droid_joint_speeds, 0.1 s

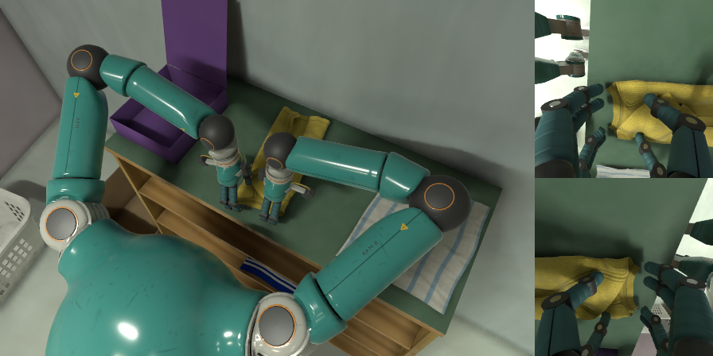R joints 140 65 -88 129 109 -74 -93, 381 -71 879, 2 10 -100, -100 -7 -2, 56, tips 0 -37 146, 12 36 147, -12 36 147. L joints 146 56 -93 126 -70 69 101, 376 21 880, 4 -10 -99, 100 8 3, 56, tips 0 37 146, 12 -36 146, -12 -36 147. Torso joints 324. Base. Camera -59 -319 1758, 47 29 -83, 44 -90 -6

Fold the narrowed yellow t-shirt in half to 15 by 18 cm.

[-0.11, 0.06, -0.01, 0.04, -0.07, 0.10, -0.04, 0.55, 0.000, 0.000, 0.000, 0.000, 0.000, 0.000, 0.000, 0.000, 0.000, -0.10, -0.04, -0.04, 0.00, -0.06, -0.05, 0.00, 0.56, 0.000, 0.000, 0.000, 0.000, 0.000, 0.000, 0.000, 0.000, 0.000, 0.000, 0.000, 0.000, 0.00]
